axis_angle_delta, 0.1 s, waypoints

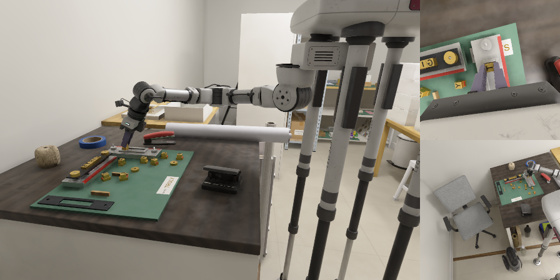R 866 24 61, 42 -3 -91, -4 -100 1, 17. Base. Camera 436 917 404, 10 -94 -33, -99 -11 1

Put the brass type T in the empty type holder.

position: 0.2 0.0 -0.3; rotation: 0.18 -0.75 0.63 0.9; gripper: 0.0
base: -0.1 0.0 0.0
